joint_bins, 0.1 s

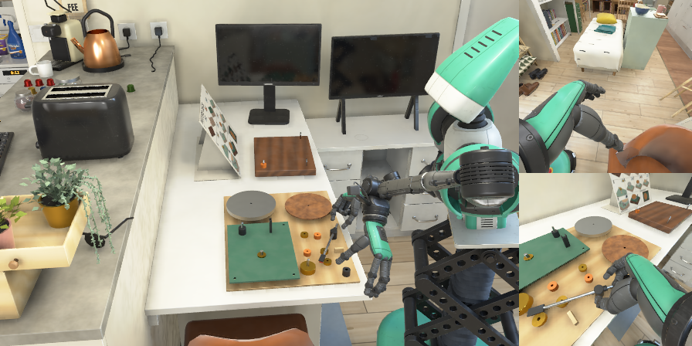R joints 13 19 -53 132 -29 -93 106, 408 -15 73, 41 42 -81, 71 -70 0, 23, tips 15 20 124, 15 73 125, 7 43 74, -10 40 66, -21 39 59. L joints 0 126 1 144 -103 96 24, 347 412 215, 50 35 -79, 65 -76 7, 96, tips 15 12 123, 21 -106 124, 4 -106 125, -13 -107 122, -28 -104 102. Torso joints 205. Base. Camera 359 1374 1034, 19 -85 -49, -98 -21 -2

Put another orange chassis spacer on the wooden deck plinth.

128 128 128 125 128 131 130 61 128 128 128 128 128 128 128 128 128 128 128 128 128 128 128 128 128 128 128 128 128 128 255 128 128 128 128 128 128 128 128 128 128 128 128 128 128 128 128 128 128 128
